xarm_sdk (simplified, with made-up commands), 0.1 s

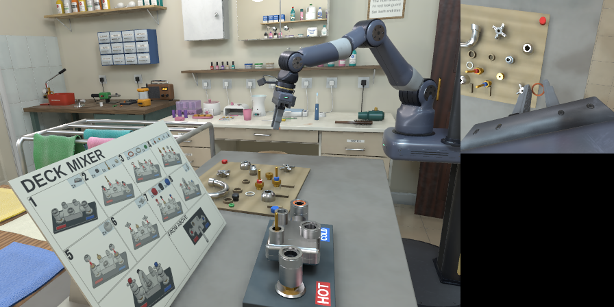R 563 431 159, 23 10 -97, 39 -92 0, 26. Base. Camera 299 1617 416, 33 -90 -28, -94 -34 -4
arm.set_servo_cartesian([563.2, 431.0, 158.9, 180.0, -14.4, 23.1])
arm.set_gripper_position(205)
base.move(0.0, 0.0, 0.0)

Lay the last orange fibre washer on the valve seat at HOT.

arm.set_servo_cartesian([563.3, 430.6, 159.0, 180.0, -14.4, 23.1])
arm.set_gripper_position(169)
base.move(-55.5, 18.7, 0.1)
